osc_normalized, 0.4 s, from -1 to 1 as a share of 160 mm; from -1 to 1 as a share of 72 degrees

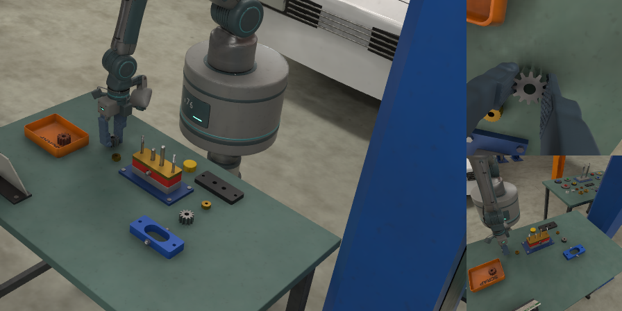R 454 9 22, 1 0 -100, -98 -19 -1, 31. Base. Camera 1369 1477 1170, -57 -60 -56, -77 62 12

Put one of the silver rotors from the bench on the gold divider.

[-0.010, 0.158, 0.473, 0.000, 0.000, 0.000, 1.00, 0.000, 0.000, 0.000]
